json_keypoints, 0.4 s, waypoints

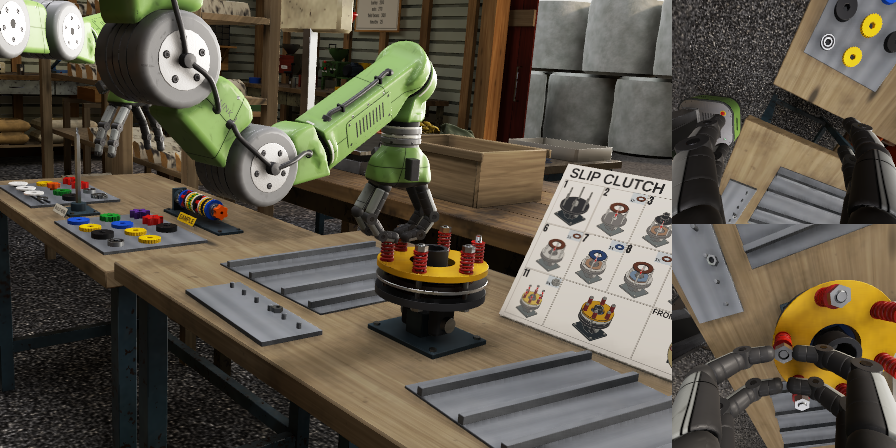R 499 -293 979, 0 -1 -100, 81 -59 0, 15, tips 19 -16 130, 18 15 131, -18 10 128, -18 -9 129. L 622 416 1036, 1 0 -100, 100 9 1, 126, tips 19 74 147, 18 -74 147, -18 -74 146, -18 74 147. Base. Camera -482 -799 1250, 83 52 -22, 54 -84 6
{"right": {"points": [499.5, -292.3, 1098.9, 485.1, -283.0, 978.8, 513.6, -303.5, 979.0], "thumb": [18.7, -15.7, 130.2], "index": [18.4, 15.4, 130.7], "middle": [-18.4, 10.0, 128.5], "ring": [-18.4, -9.5, 128.5]}, "left": {"points": [621.4, 415.9, 1155.8, 694.8, 422.3, 1036.2, 549.3, 409.5, 1035.4], "thumb": [18.5, 73.6, 146.8], "index": [18.4, -74.1, 146.8], "middle": [-18.4, -74.4, 146.4], "ring": [-18.4, 74.1, 146.7]}, "base": [0.0, 0.0, 0.000]}

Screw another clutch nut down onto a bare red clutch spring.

{"right": {"points": [515.0, -294.3, 1098.9, 493.2, -301.3, 979.0, 536.5, -289.1, 978.8], "thumb": [18.7, -21.1, 130.3], "index": [18.4, 20.4, 130.9], "middle": [-18.4, 17.8, 129.5], "ring": [-18.4, -18.3, 129.5]}, "left": {"points": [621.6, 416.2, 1155.6, 695.1, 422.6, 1036.0, 549.5, 409.8, 1035.2], "thumb": [18.3, 72.8, 147.6], "index": [18.4, -73.4, 147.0], "middle": [-18.4, -75.4, 146.4], "ring": [-18.4, 75.6, 146.1]}, "base": [0.6, 0.3, 0.000]}
